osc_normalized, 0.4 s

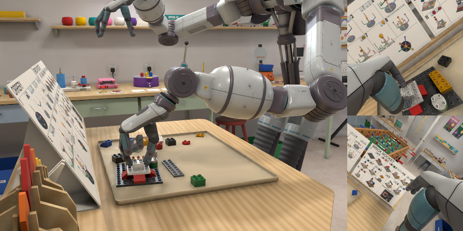R 650 -301 426, 0 0 -100, 100 0 0, 119, tips 21 -14 152, 30 130 154, 6 130 155. L 775 297 62, 1 -1 -100, -97 23 -1, 12, tips 22 -36 153, 23 -81 155, 9 -56 78. Camera 1064 1141 390, -42 -88 -22, -90 43 -1

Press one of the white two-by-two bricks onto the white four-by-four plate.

[0.001, 0.002, 0.000, 0.000, 0.000, 0.001, -1.00, 0.000, 0.000, 0.000, 0.000, 0.000, 0.000, 0.000, 0.000, 0.000, 0.002, 0.008, 0.004, 0.000, 0.000, 0.001, 0.74, -0.013, 0.126, 0.033, -0.020, -0.119, 0.031, 0.000, 0.000, 0.000]
